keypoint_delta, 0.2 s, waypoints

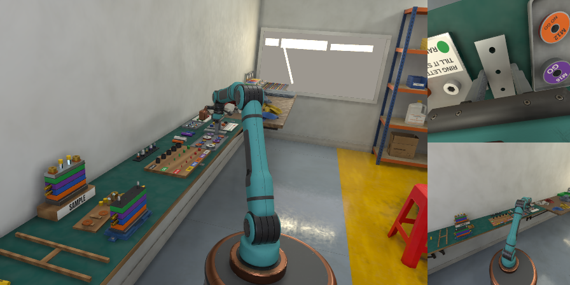R 65 627 2074, 0 100 0, -31 0 -95, 44. Base. Camera 1442, 2 32 95, 100 -6 0

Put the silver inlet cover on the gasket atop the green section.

R500455500496499490502499509 B500500500
